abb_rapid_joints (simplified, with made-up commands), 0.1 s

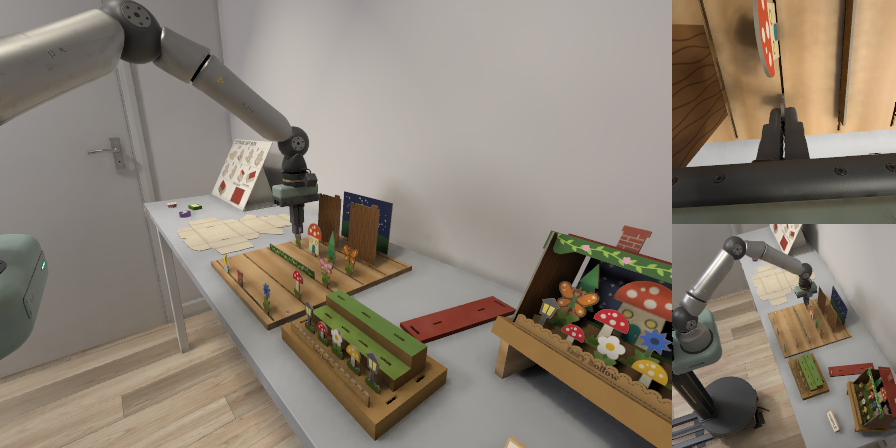R joints -28 56 -30 81 32 51 79, 643 100 53, 0 0 -100, -100 0 0, 2. Torso joints 553. Base. Camera 251 -586 315, 58 76 -30, 80 -61 -1
MoveAbsJ [-27.7,56.0,-29.6,81.3,32.1,51.1,78.8], v10, fine, tool0;
g_MoveTo 1.9;
Set_torso [553.4];
Set_base [0.0,0.0,0.0];

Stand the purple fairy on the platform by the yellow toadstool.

MoveAbsJ [-27.7,55.7,-29.7,81.4,32.0,51.2,78.8], v20, fine, tool0;
g_MoveTo 0.0;
Set_base [-0.2,0.0,0.0];
